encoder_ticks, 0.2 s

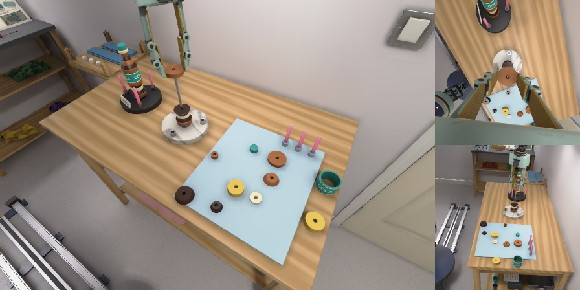R joints -10 32 102 0 47 130, 771 126 259, 0 0 -100, 87 -50 0, 57. Torso joints 151. Camera 365 -294 567, 53 36 -76, 53 -85 -3
1938,2409,3205,2048,2578,3524,57,151

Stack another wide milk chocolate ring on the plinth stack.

1938,2431,3224,2047,2538,3525,49,151
